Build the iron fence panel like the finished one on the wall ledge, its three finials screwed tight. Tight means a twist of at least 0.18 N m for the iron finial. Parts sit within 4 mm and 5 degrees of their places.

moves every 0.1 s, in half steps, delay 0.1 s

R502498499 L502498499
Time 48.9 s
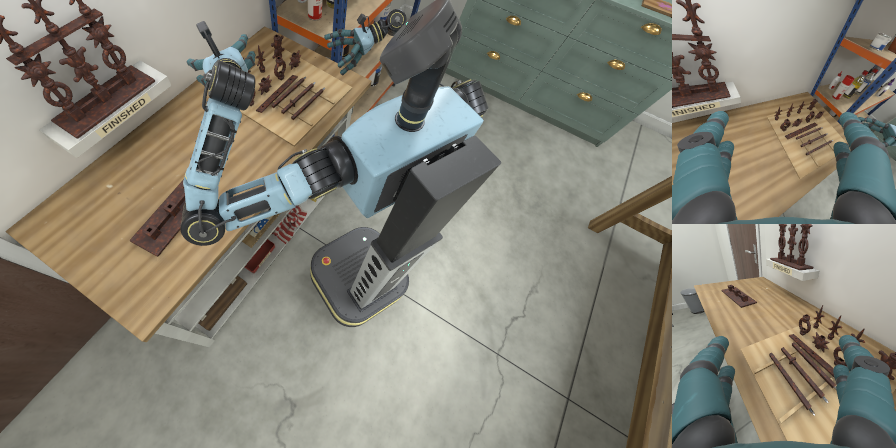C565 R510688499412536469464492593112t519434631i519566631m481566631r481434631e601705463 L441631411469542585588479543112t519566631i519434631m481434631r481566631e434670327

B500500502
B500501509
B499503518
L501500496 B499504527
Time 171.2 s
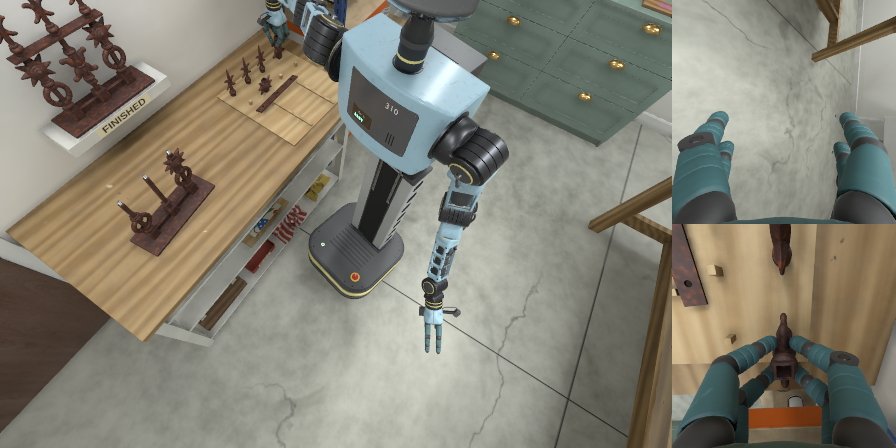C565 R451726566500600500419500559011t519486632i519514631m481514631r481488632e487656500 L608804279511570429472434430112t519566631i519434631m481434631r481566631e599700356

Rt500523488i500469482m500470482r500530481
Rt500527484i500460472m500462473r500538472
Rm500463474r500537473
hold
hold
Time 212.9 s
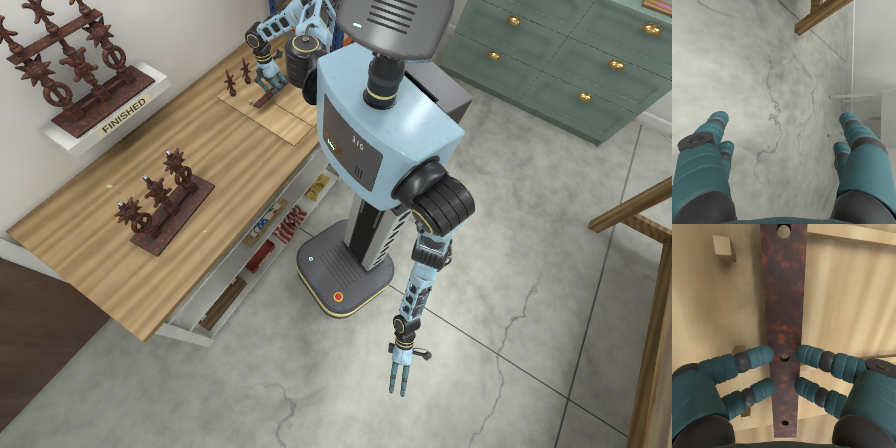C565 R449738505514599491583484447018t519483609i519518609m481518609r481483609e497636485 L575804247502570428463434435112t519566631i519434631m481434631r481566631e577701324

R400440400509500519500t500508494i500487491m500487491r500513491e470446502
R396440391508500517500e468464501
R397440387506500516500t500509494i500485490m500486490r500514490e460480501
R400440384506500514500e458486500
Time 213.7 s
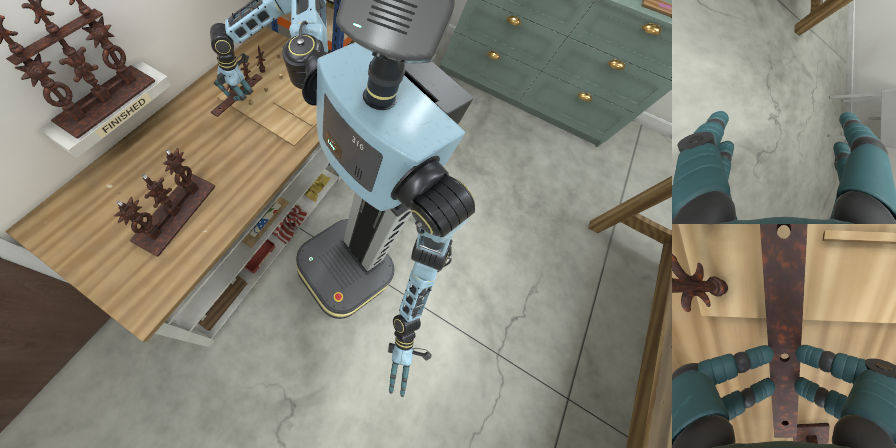C565 R417719472497600500584503446018t519483609i519518609m481518609r481483609e484629485 L575804246502570428463434435112t519566631i519434631m481434631r481566631e577701325

R413440375504500509500e416512488
R416440374504498507500t500511491i500482486m500482486r500517486e407516481
R419440370502498507500
R424440368502498507500t500512491i500481485m500481485r500518485
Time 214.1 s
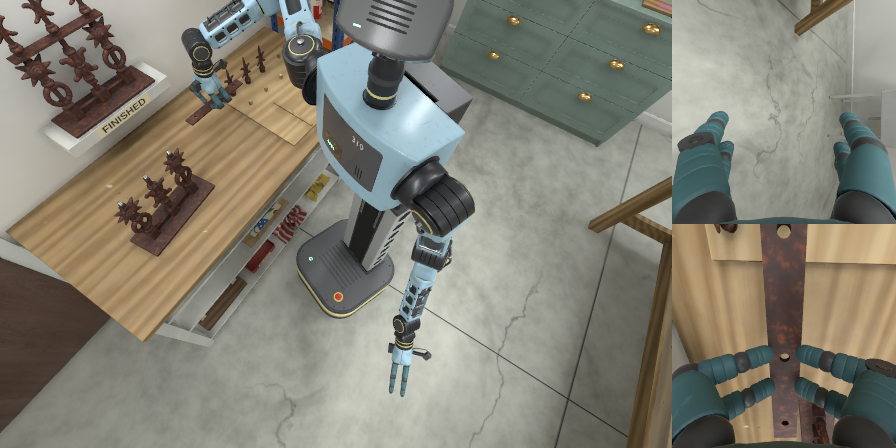C565 R403710453492600503584508447018t519483609i519518609m481518609r481483609e470631483 L575804246502570428463434435112t519566631i519434631m481434631r481566631e577700324

R427440364502498507500
R434440362503498505500t500513490i500480483m500480483r500519484
R436440361503498505500
R441442358
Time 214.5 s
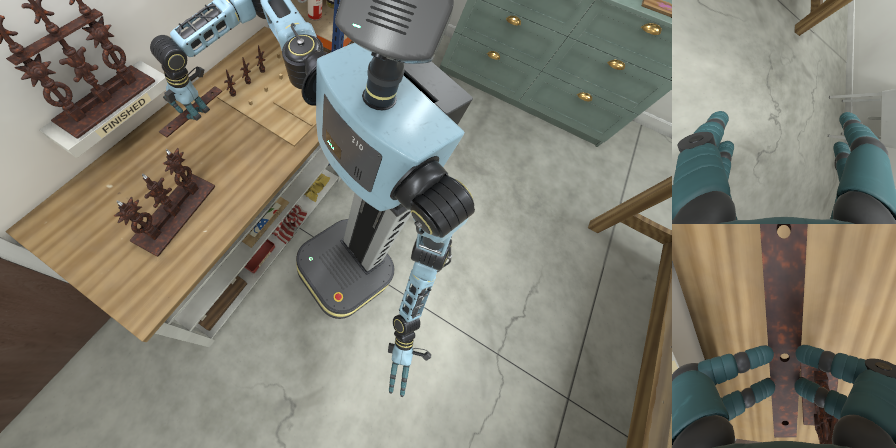C565 R391702432490599504584511448018t519484609i519518609m481518609r481484609e453633475 L575804246502570428463434435112t519566631i519434631m481434631r481566631e577701325

R446442355501498502500
R453444353
R460444351500496500500
R469448349500496500500e412500393
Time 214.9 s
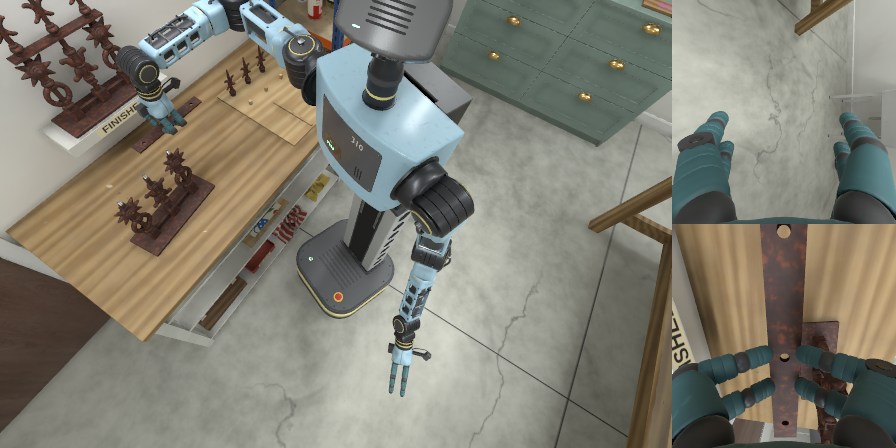C565 R382693410489599505585512448018t519484609i519518609m481518609r481484609e437636462 L575805246502570428462434435112t519566631i519434631m481434631r481566631e577701325

R476450347501494498500e423494386
R484454346499494498500e433490379
R495462346497492495500e442492377
R507480362496492491500e458496388
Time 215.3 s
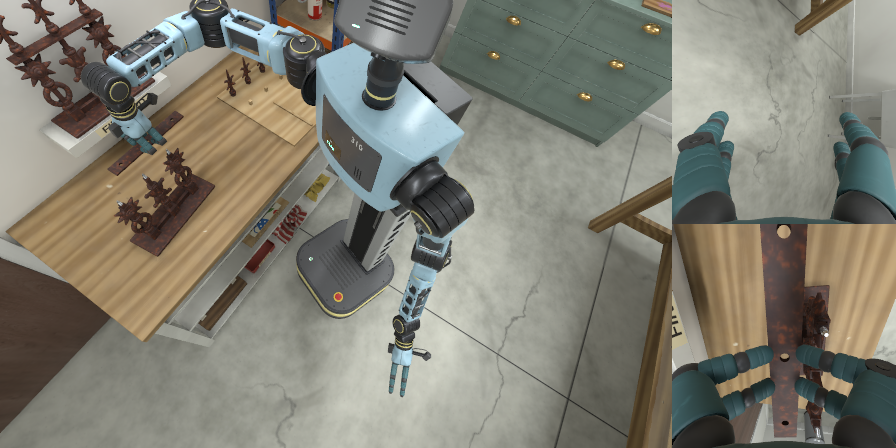C565 R377686386491599505586511451018t519484609i519518609m481518609r481484609e425635443 L575805246502570429463434435112t519566631i519434631m481434631r481566631e577700324

R514500387495490488500e470502408
R513520427
R509532461495494494500
R506528485
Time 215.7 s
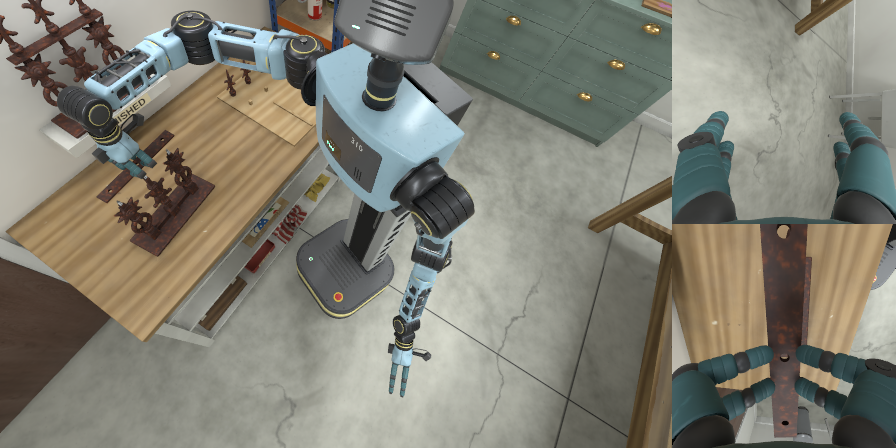C565 R378687368496600503589505454018t519484609i519518609m481518609r481484609e421636431 L575805246502570429463434435112t519566631i519434631m481434631r481566631e577700324

hold
hold
hold
hold
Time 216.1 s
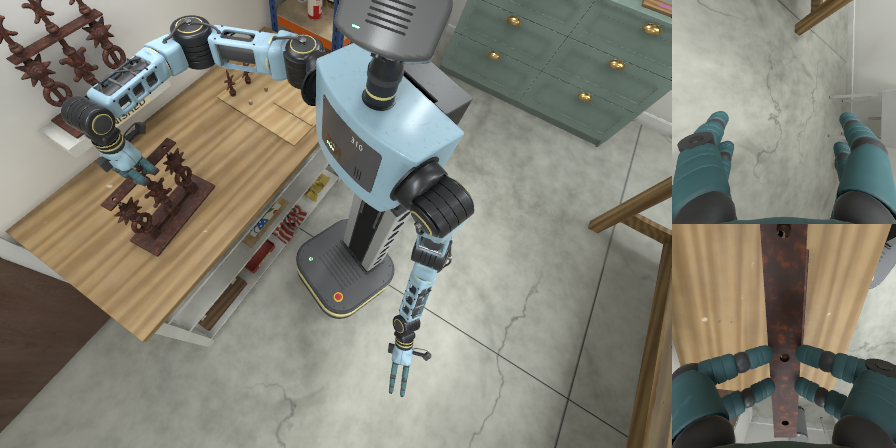C565 R379690367497600502589504455018t519484609i519518609m481518609r481484609e421637431 L575805246502570429463434435112t519566631i519434631m481434631r481566631e577700324

hold
hold
hold
R503496503
hold
R503496503
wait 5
R501500502499500496500
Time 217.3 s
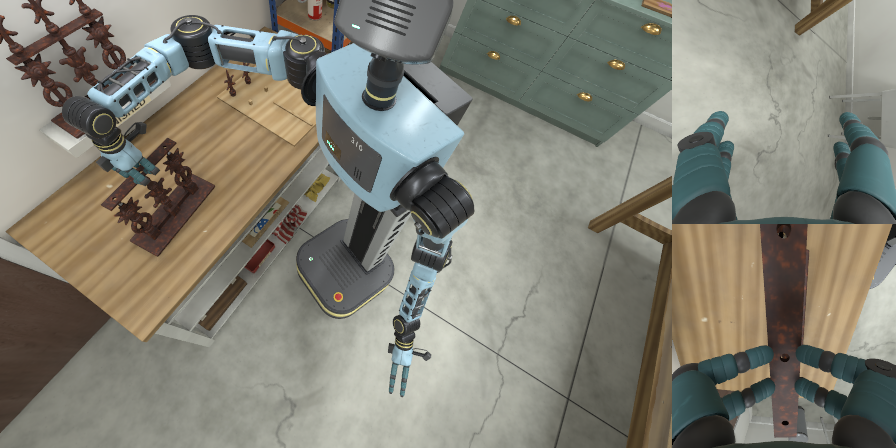C565 R379690368497600502589504455018t519484609i519518609m481518609r481484609e422637432 L575805246502570429463434435112t519566631i519434631m481434631r481566631e577700324

R501502504498500493500
R501510504498502491500
R501516502
R502522501
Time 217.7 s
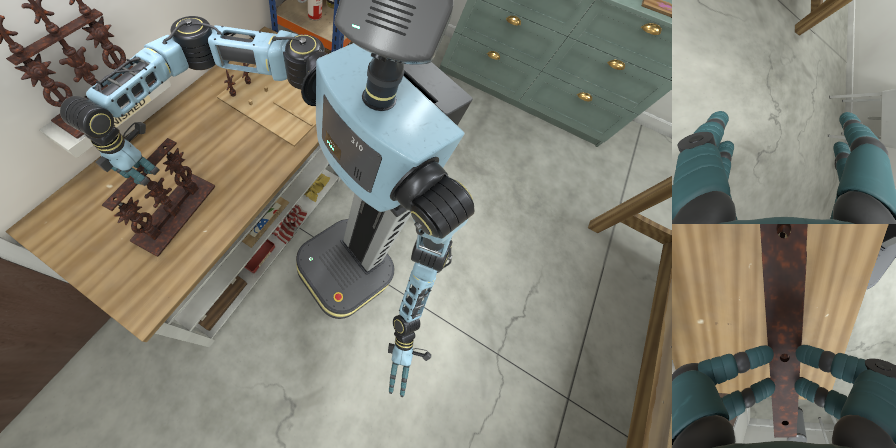C565 R378692368500600501589500455018t519484609i519518609m481518609r481484609e421637431 L575805246502570429463434435112t519566631i519434631m481434631r481566631e577700324

R502522501
R504516501
hold
hold
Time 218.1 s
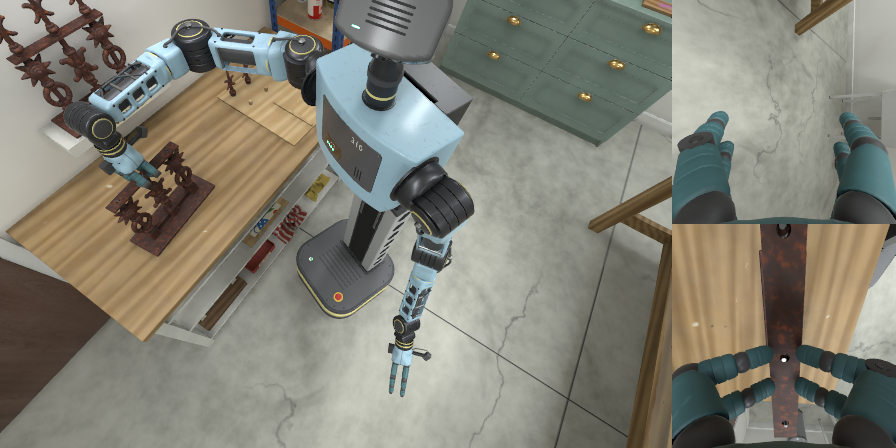C565 R378695368501600501589500455018t519484609i519518609m481518609r481484609e421639431 L575805246502570429463434435112t519566631i519434631m481434631r481566631e577700324

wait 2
R502502501
R502508501
R502508501
hold
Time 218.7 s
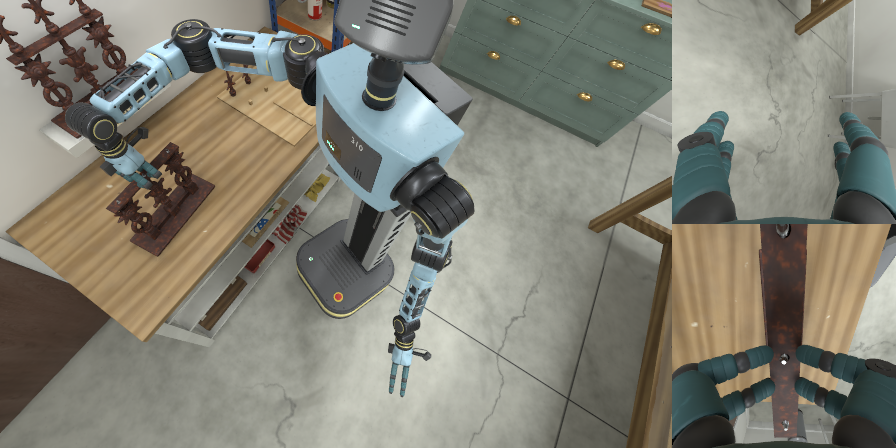C565 R378696368501600501589500455018t519484609i519518609m481518609r481484609e421639431 L575805246502570429463434435112t519566631i519434631m481434631r481566631e577700324

hold
hold
hold
R504498501t500511495i500481489m500481489r500518489
Rt500500509i500490504m500490504r500508506
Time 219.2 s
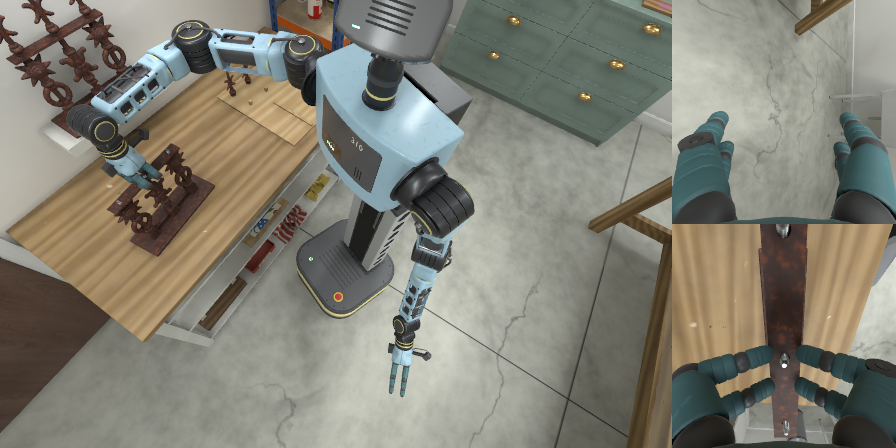C565 R378697368501600501589500455018t519484609i519518610m481518609r481484609e421639431 L575805246502570429463434435112t519566631i519434631m481434631r481566631e577700324

Rt500481521i500517522m500519522r500480523
Rt500460521i500537521m500537521r500462521
Rt500453513i500549514m500548514r500455515
Rt500470502
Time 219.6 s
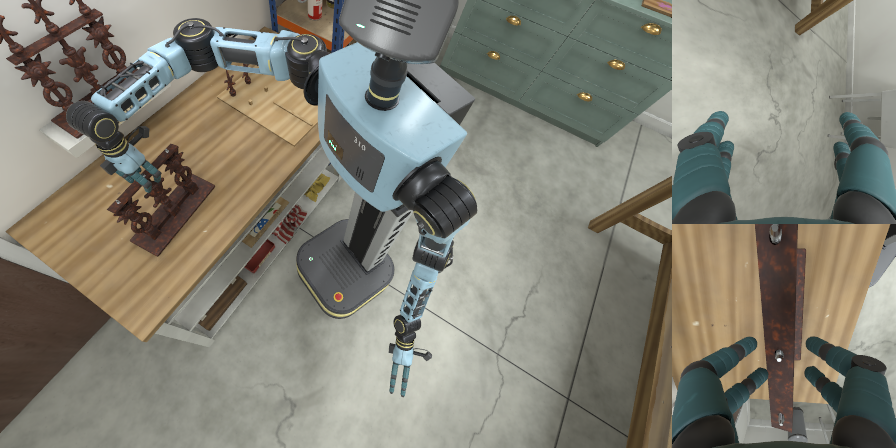C565 R379696368500600501589500455083t519447633i519547633m481547633r481455633e422639431 L575805246502570429463434435112t519566631i519434631m481434631r481566631e577700324

R498504501
Rt500496499m500508498r500490498
Ri500503499
hold
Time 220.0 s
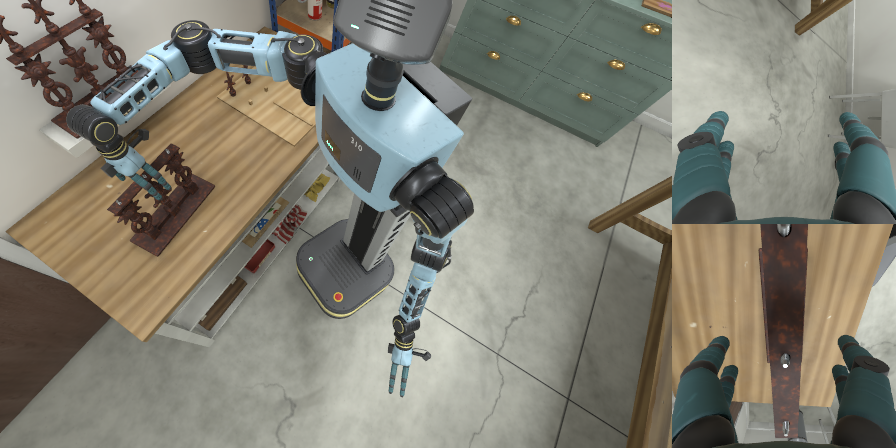C565 R378697368501600501589500455112t519434631i519565631m481565631r481436632e421639431 L575805246502570429463434435112t519566631i519434631m481434631r481566631e577700324

R502488501m500501500
R500468500
R504444507500500506500t500512500i500488500m500487500r500511500
R510428524504502516500m500488500
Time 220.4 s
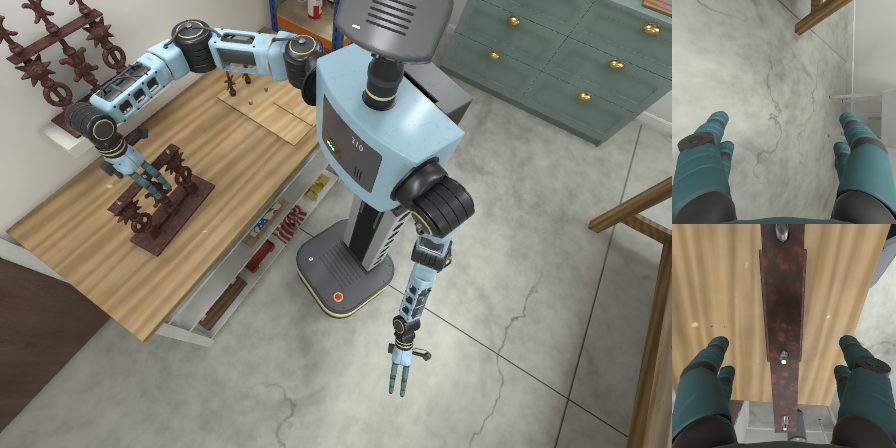C565 R378693368500600501589500454110t519437632i519563631m481563631r481437632e422638431 L575805246502570429463434435112t519566631i519434631m481434631r481566631e577700324

R519426556505504524500t500511500i500489500m500489500r500511500
R528436596506506531500t500511499i500489499m500489499r500510499
R535452631506506529500t500511500i500489500m500489500r500510500
R539470653505506524500t500511500i500489500m500489500r500510500
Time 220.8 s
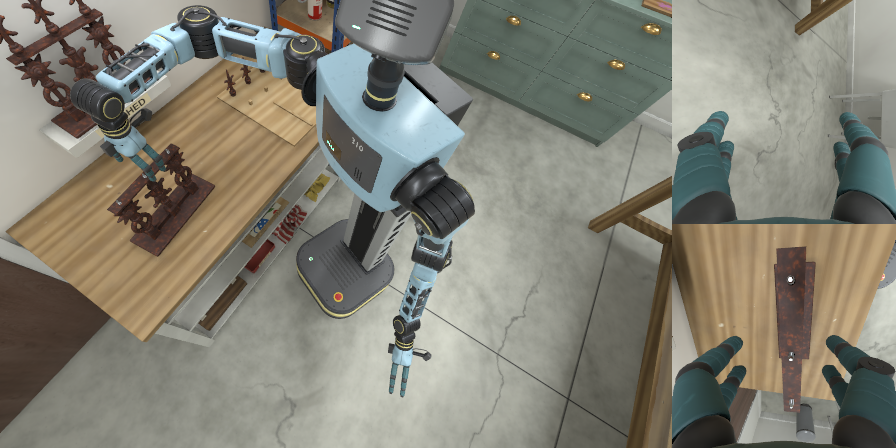C565 R381683380486599504587514453079t519453631i519548631m481548631r481451631e426635445 L575805246502570429463434435112t519566631i519434631m481434631r481566631e577700324

R541484662505504520500t500512500i500488500m500488500r500511500
R541494666504504516500t500512500i500488500m500488500r500511500
R543502667503504511500t500512500i500489500m500488500r500511500
R543508667502504507500t500512500i500488500m500488500r500511500e628494612
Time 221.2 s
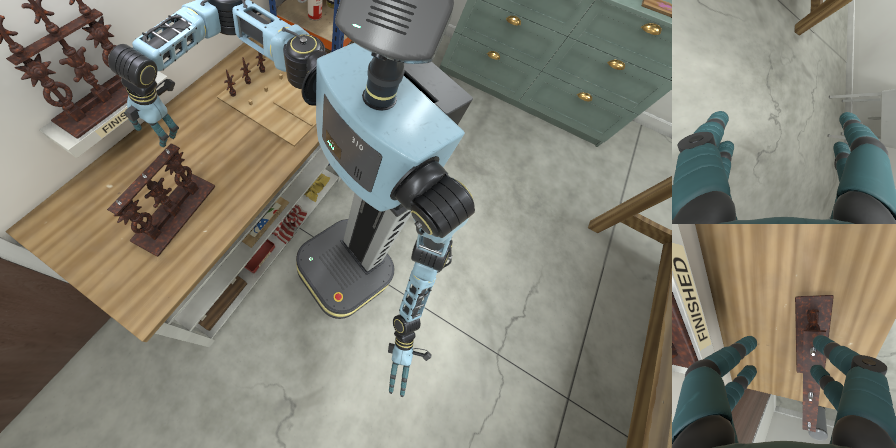C565 R387681406475597505584524451051t519468631i519535631m481535631r481463632e441634467 L575805246502570428463434435112t519566631i519434631m481434631r481566631e577700324

R543514669501504504500t500512500i500488500m500488500r500512500e635498595
R541518668t500506500i500488500m500488500r500512500e640502578
R539524666500504500500t500505500i500494500m500494500r500511500e638502563
R540528664501504498500t500503500i500494500m500495500r500506500e632502547
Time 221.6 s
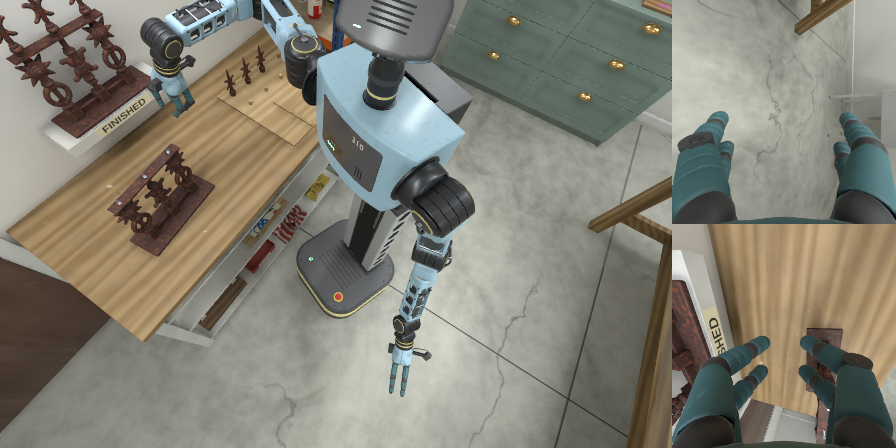C565 R393684432474596506582526449028t519478631i519522631m481522631r481477632e463633480 L575805246502570428463434435112t519566631i519434631m481434631r481566631e577700324

R538530663501504496500t500503499i500496499m500496499r500504499e623500534
R536534663499504496500t500507498i500489497m500489497r500510497e610500522
R536536663500504494500t500501500i500499500m500499500r500502500e594500513
R535540660498504491500t500499501e577500508
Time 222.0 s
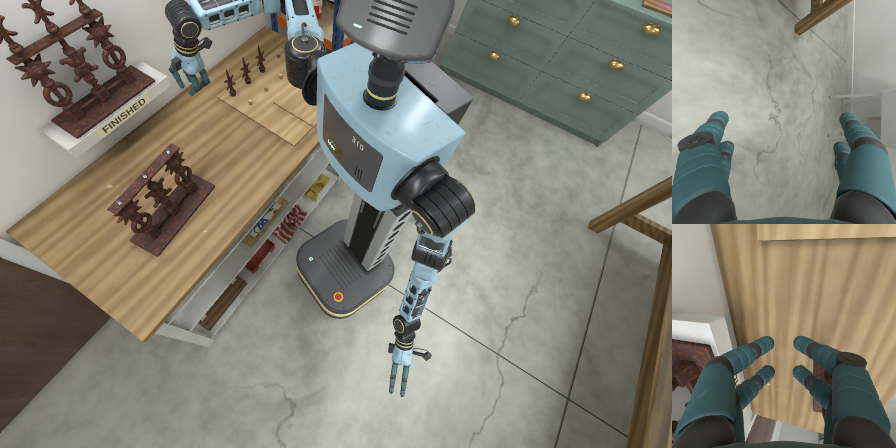C565 R398689458476597505582523448015t519484630i519515630m481515630r481484630e482634485 L575805246502570428463434435112t519566631i519434631m481434631r481566631e577701324

R535544660499504489500t500497501r500497501e560504503
R533548659497504489500
R533552659498504485500
R531556657497504482500
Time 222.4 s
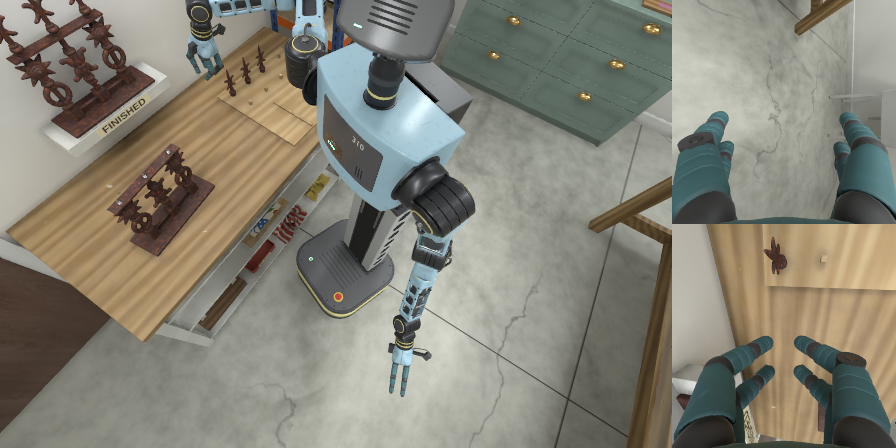C565 R404697483482598504582517446021t519481631i519519631m481519631r481481631e489634485 L575805246502570428463434435112t519566631i519434631m481434631r481566631e577701324

R527558643496504478500
R523560621495504474500
R516558588497504474500
R508554550499504481500
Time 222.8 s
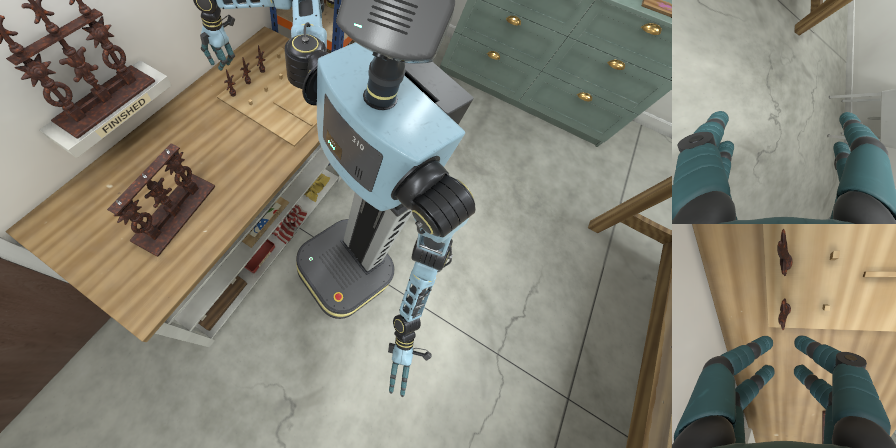C565 R408706504495600500583504444021t519481631i519519631m481519631r481481631e483636485 L575804247502570428463434435112t519566631i519434631m481434631r481566631e577701324

R504542522
R500526506502502494500
hold
hold
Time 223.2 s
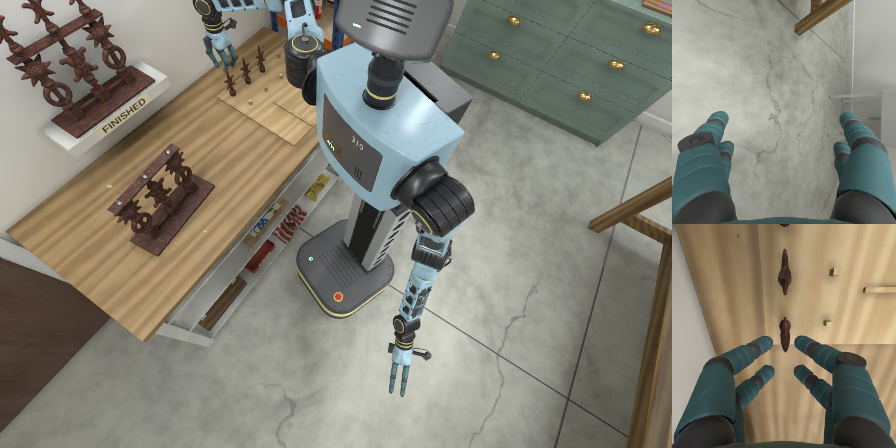C565 R409712507500600500582500443021t519481631i519519631m481519631r481481631e479637485 L575805246502570428463434435112t519566631i519434631m481434631r481566631e577701324

hold
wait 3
R501498496
R500498494
hold
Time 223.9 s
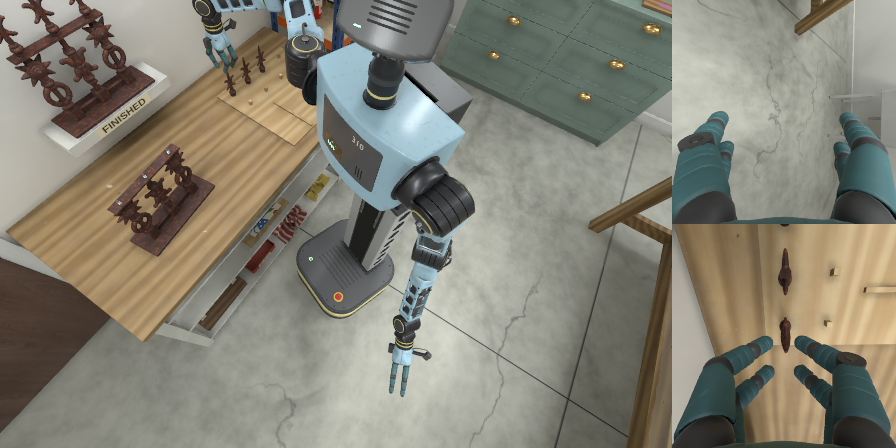C565 R408712507500600500582500443021t519481631i519519631m481519631r481481631e479637485 L575805246502570428463434435112t519566631i519434631m481434631r481566631e577701324

hold
hold
hold
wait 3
R502518499
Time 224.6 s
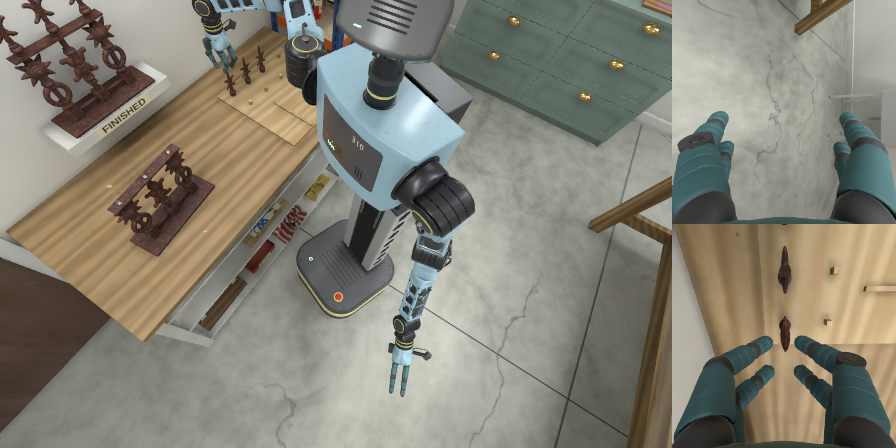C565 R408712506500600500582500443021t519481631i519519631m481519631r481481631e479637485 L575804247502570428463434435112t519566631i519434631m481434631r481566631e577701325

R504536499e499516498
R504554499
R504560499
R502562499
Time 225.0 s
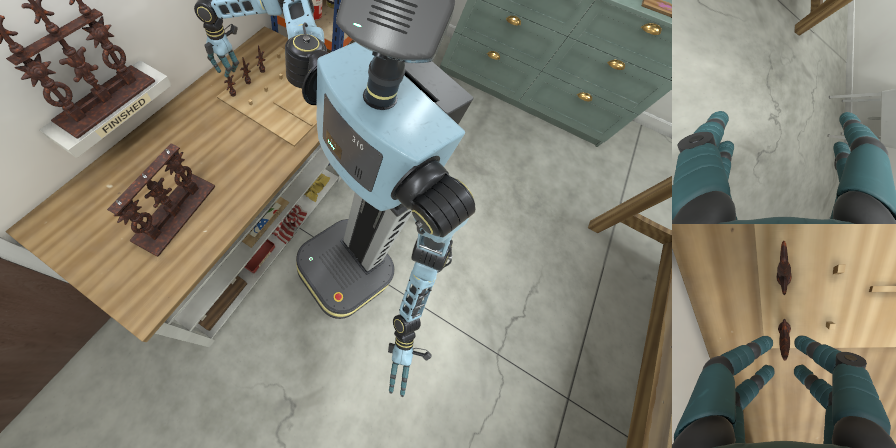C565 R409719506500600500582500443021t519481631i519519631m481519631r481481631e477639484 L575804247502570428463434435112t519566631i519434631m481434631r481566631e577700324

R502556499
R501540496
hold
hold
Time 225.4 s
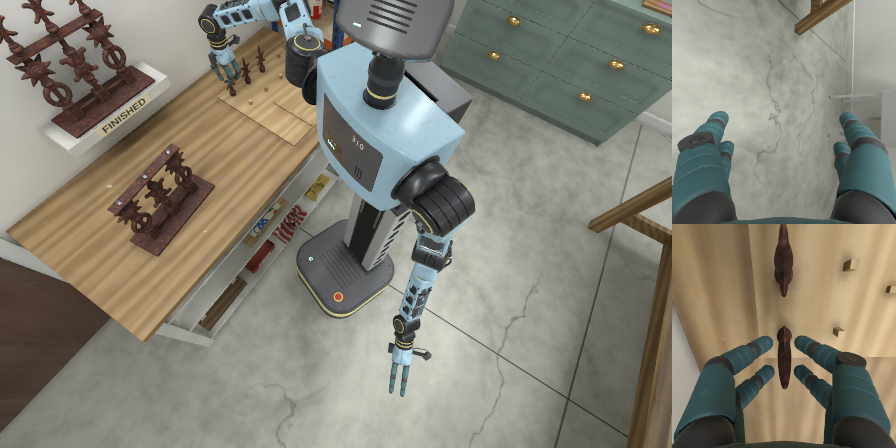C565 R409727506500600500582500443021t519481631i519519631m481519631r481481631e475641484 L575804247502570428463434435112t519566631i519434631m481434631r481566631e577700324

Rt500505500i500495500m500495500r500505500
hold
Rt500505500i500495500m500495500r500505500
Rt500505500i500495500m500495500r500505500
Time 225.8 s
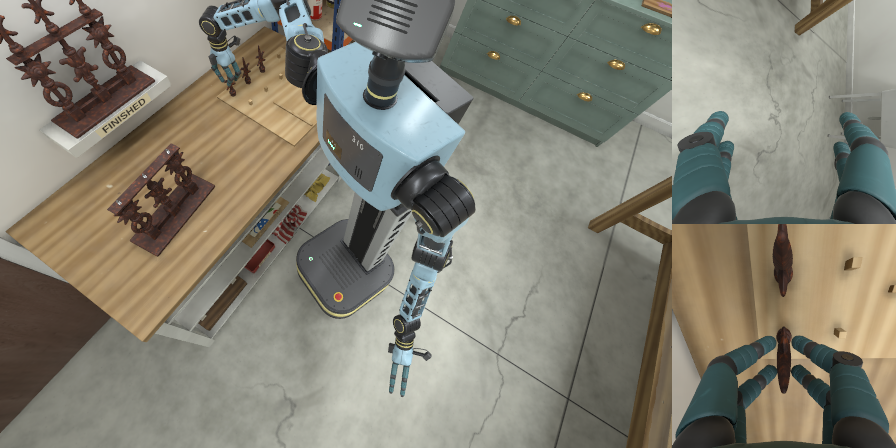C565 R409727506500600500582500443012t519486631i519514631m481515631r481485631e475641484 L575804246502570428463434435112t519566631i519434631m481434631r481566631e577700324

Rt500505500i500495500m500495500r500505500
Rt500505500i500495500m500495500r500505500
Rt500505500i500495500m500495500r500505500
Rt500501500i500499500m500495500r500506500
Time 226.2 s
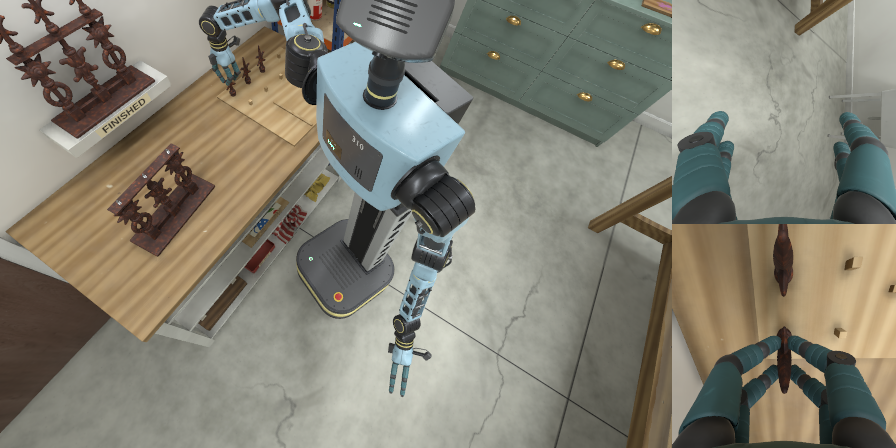C565 R409727506500600500582500443003t519491632i519510632m481510631r481490632e475641484 L575805247502570428463434435112t519566631i519434631m481434631r481566631e577700324

Rt500506497i500491496m500492496r500509496
Rt500516491i500475486m500477486r500523486
Rt500525484i500464474m500465474r500535474
Rt500526483i500462470m500463471r500536471
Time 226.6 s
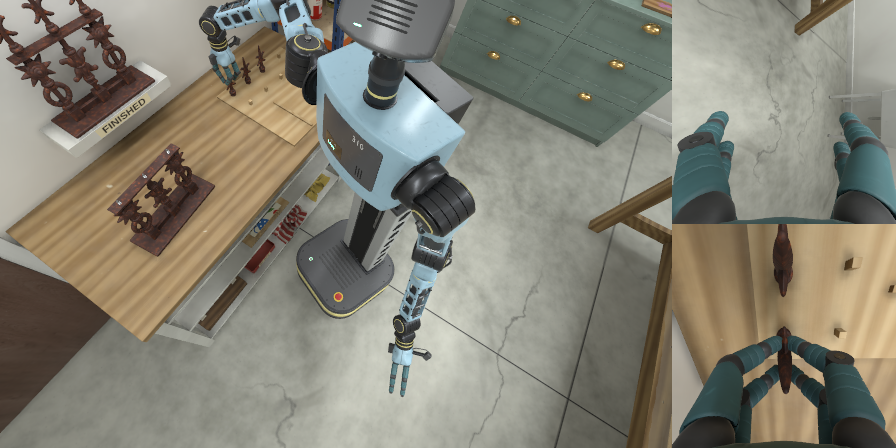C565 R409727506500600500582500443000t519493630i519509631m481508631r481493631e475641484 L575804247502570428463434435112t519566631i519434631m481434631r481566631e577700324

Rt500525484i500462471m500464472r500536472
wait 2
R501478498
R501458498499500502500
R497440489501508511500
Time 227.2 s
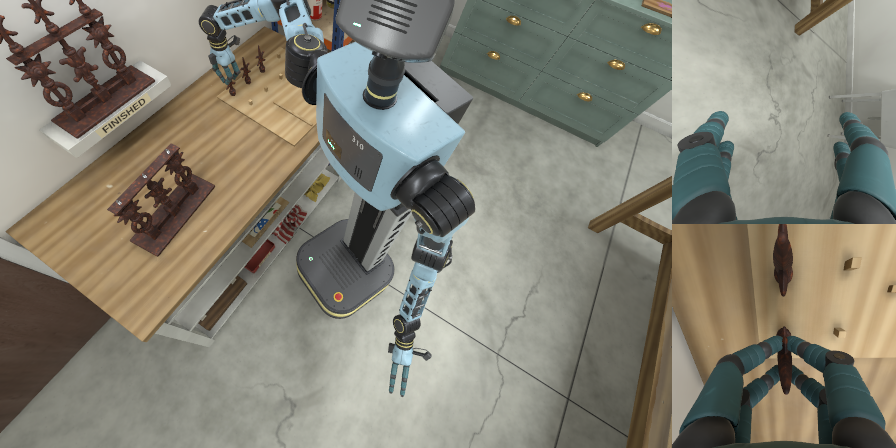C565 R409725506500600500582500443000t519493630i519508631m481508630r481493631e476640484 L575804246502570428463434435112t519566631i519434631m481434631r481566631e577700324

R493430475501520519500
R481422444501530525500
R469416414500536529500e557482506
R456416385498538529500e539488503
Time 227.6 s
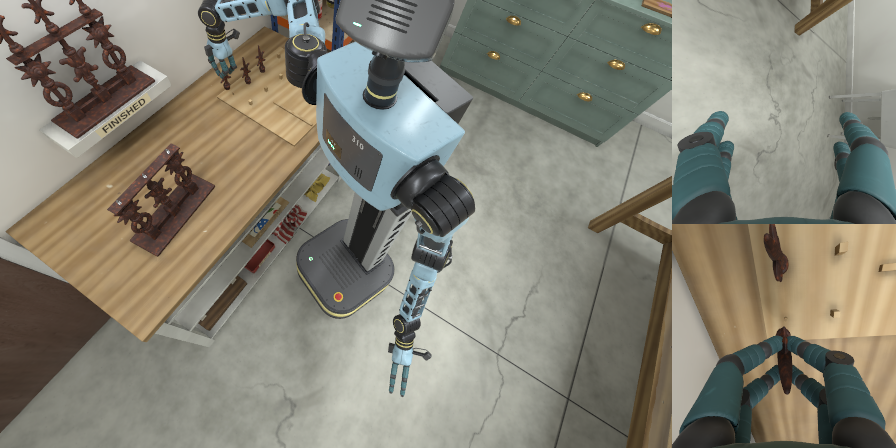C565 R406714500489599502573510432000t519493630i519508631m481508630r481493631e484637485 L575804246502570428463434435112t519566631i519434631m481434631r481566631e577700324

R451418369496536528500e518492501
R448424358495534524500e500494500
R447430351494532521500e477494500
R448434348493530517500e459496497
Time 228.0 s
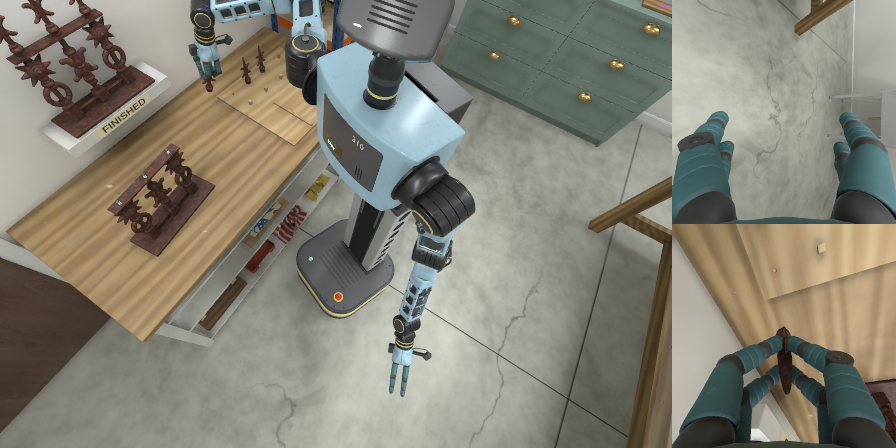C565 R397701479476597504557518420000t519493630i519508631m481508630r481493631e486636485 L575804247502570428463434435112t519566631i519434631m481434631r481566631e577700324

R451438346492528514500e443496496
R453440345490528512500e428500490
R456444343491528510500e415498486
R456444343490528507500t499524485e403500476
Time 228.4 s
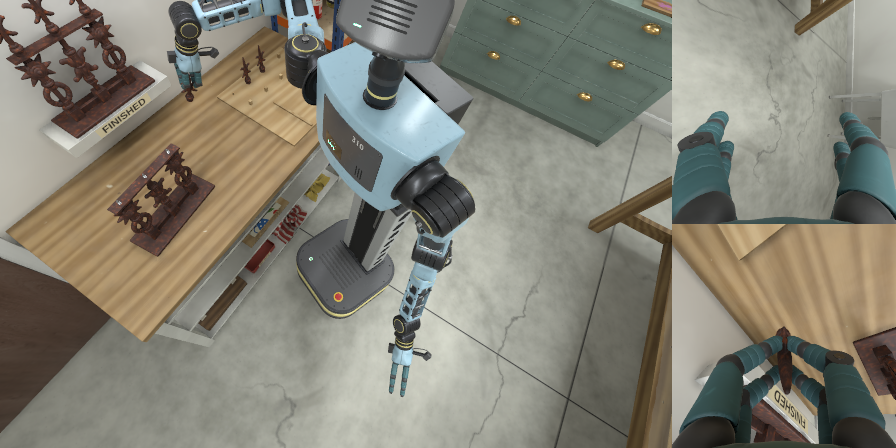C565 R389692455470595505543518411000t519493630i519508631m481508630r481493631e475635484 L575804246502570428463434435112t519566631i519434631m481434631r481566631e577700324

R458446342490526507500e393500467
R461446341490526505500
R463448341491528504500
R463448341489528503500
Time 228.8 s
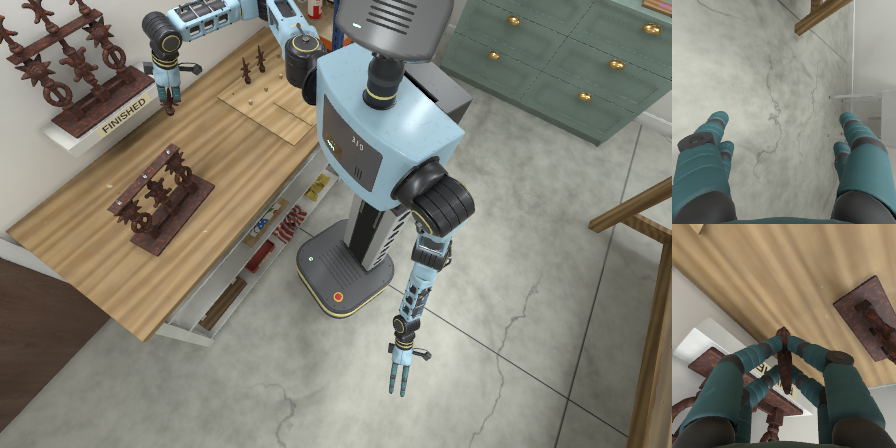C565 R382684430468595505528514405000t519493630i519508631m481508630r481493631e457635478 L575805246502570428463434435112t519566631i519434631m481434631r481566631e577700324

R465450340487528500500
R468450339488528499500
R470452337488530497500
R473452336487532494500
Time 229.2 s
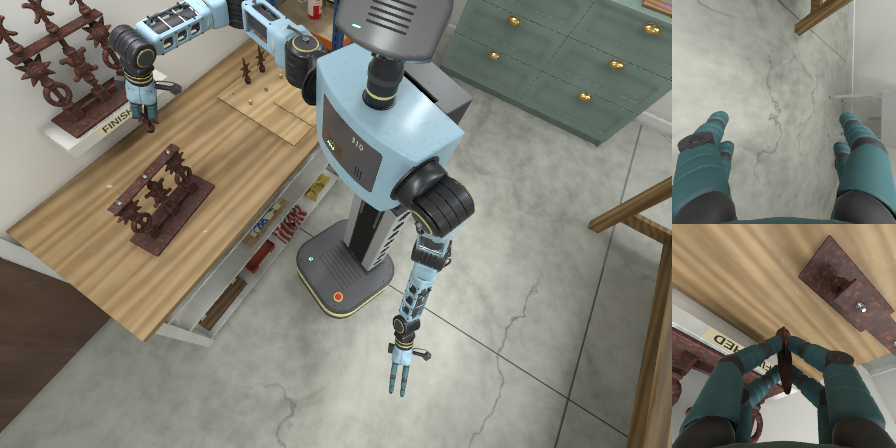C565 R376677405470595504513508401000t519493630i519508631m481508630r481493631e439633464 L575805246502570428463434435112t519566631i519434631m481434631r481566631e577700324

R475454335487534494500e409478367
R477456335486536492500e422472359
R481458336487538488500
R482458339486542483500
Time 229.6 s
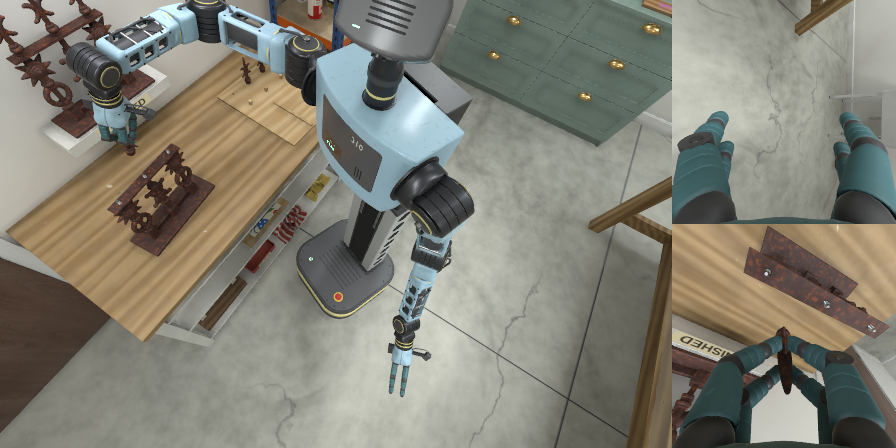C565 R372670379476597503494502400000t519493630i519508631m481508630r481493631e425629442 L575805246502570429463434435112t519566631i519434631m481434631r481566631e577701324

R486462342487546482500
R487472357486552477500
R491482379486554475500
R496494413489552474500
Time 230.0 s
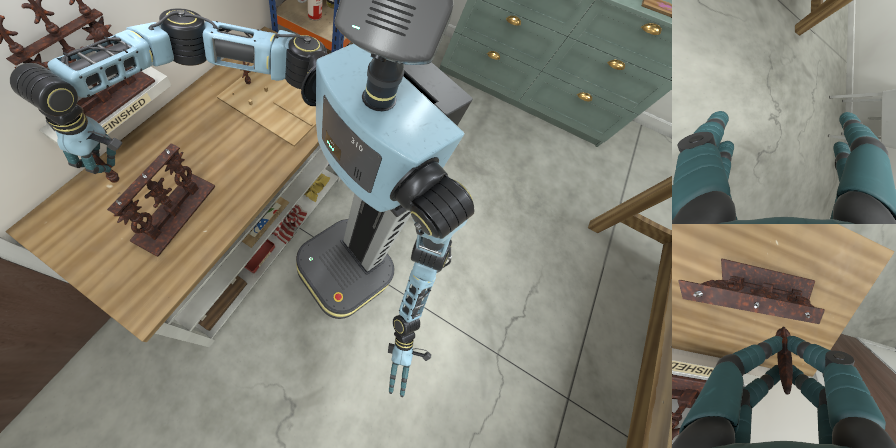C565 R369665356489599501467497406000t519493630i519508631m481508630r481493631e420626416 L575805246502570429463434435112t519566631i519434631m481434631r481566631e577701325

R499504446492546477500
R501518473494532484500
R501530490496518491500
R501526498
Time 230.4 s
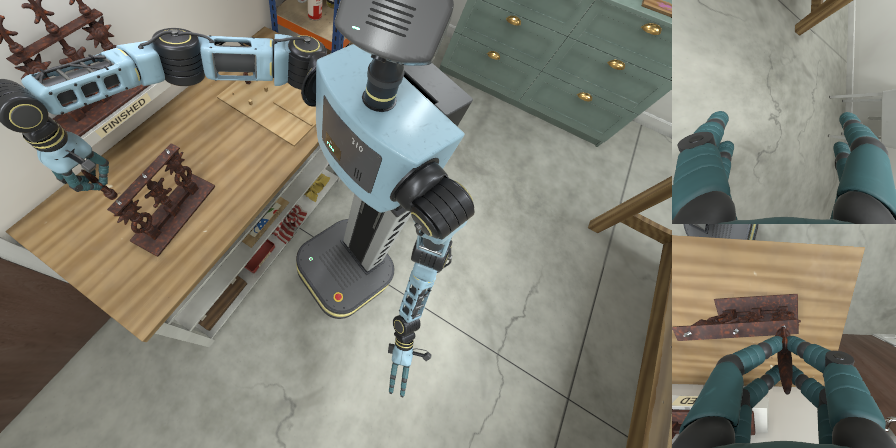C565 R369668349500600499449499414000t519493630i519508631m481508630r481493631e421627404 L575805246502570429463434435112t519566631i519434631m481434631r481566631e577701325

R501516502
hold
hold
hold
